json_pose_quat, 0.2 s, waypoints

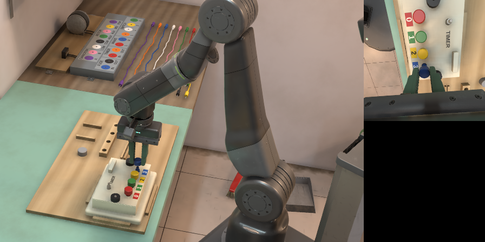R 434 36 107, 0 0 -100, 87 50 0, 21. Base. Camera -423 990 1107, 50 -66 -56, -76 -64 8
{"arm": {"position": [0.434, 0.036, 0.107], "rotation": [0.002, -0.500, -0.866, 0.000], "gripper": 0.021}, "base": [0.000, 0.000, 0.000]}

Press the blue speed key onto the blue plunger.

{"arm": {"position": [0.435, 0.035, 0.107], "rotation": [0.001, -0.500, -0.866, 0.000], "gripper": 0.000}}
